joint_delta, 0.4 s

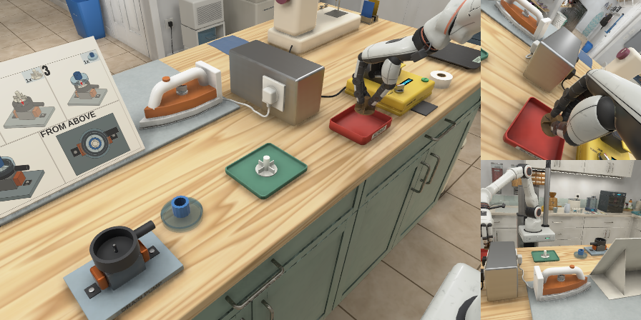R joints 50 16 104 37 45 -90, 548 -378 95, 9 0 -100, 99 -8 9, 4, tips 21 53 177, 34 79 178, 9 78 177, -14 61 79, -31 60 72. Torso joints 491. Base. Camera 176 494 617, 54 -55 -64, -72 -69 -2

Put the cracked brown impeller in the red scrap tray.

R497505512519485487496t503513496i498490496m499496498r500500500l501499500 B500500500
